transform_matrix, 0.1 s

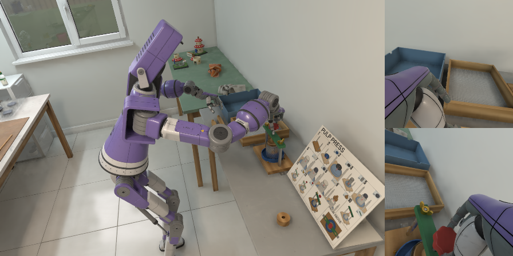R 653 -102 214, 0 0 -100, 73 68 0, 24, tips 9 20 124, 16 75 125, 6 44 64, -10 42 56. L 454 284 142, 22 -60 -77, -94 -34 0, 27, tips 15 -18 124, 15 -76 126, 6 -43 74, -10 -40 66. Base. Camera 158 -1216 998, 7 84 -54, 98 -16 -12
right matrix: -0.683 0.731 -0.003 0.653 0.731 0.683 -0.002 -0.102 0.001 -0.003 -1.000 0.214; gripper: 0.024; thumb: 0.009 0.020 0.124; index: 0.016 0.075 0.125; middle: 0.006 0.044 0.064; ring: -0.010 0.042 0.056
left matrix: 0.264 -0.940 0.217 0.454 -0.723 -0.341 -0.601 0.284 0.639 0.002 -0.769 0.142; gripper: 0.027; thumb: 0.015 -0.018 0.124; index: 0.015 -0.076 0.126; middle: 0.006 -0.043 0.074; ring: -0.010 -0.040 0.066
base: 0.000 0.000 0.000

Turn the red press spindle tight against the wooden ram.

right matrix: -0.472 0.881 0.005 0.654 0.881 0.472 0.002 -0.102 -0.001 0.006 -1.000 0.214; gripper: 0.009; thumb: 0.019 0.043 0.119; index: 0.018 0.053 0.120; middle: 0.006 0.044 0.063
left matrix: 0.264 -0.940 0.217 0.454 -0.723 -0.342 -0.600 0.284 0.638 0.002 -0.770 0.142; index: 0.015 -0.076 0.125; ring: -0.010 -0.041 0.065
